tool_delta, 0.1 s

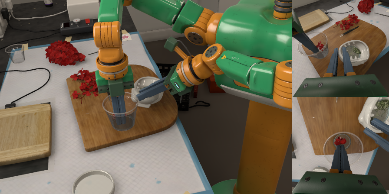R -92 508 607, 1 100 1, 98 -1 18, 0. L -36 491 685, -77 58 28, 35 0 94, 12. Camera 551, -3 59 81, 100 6 0

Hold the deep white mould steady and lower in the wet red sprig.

R500500495500500500503 L500500500500500500499
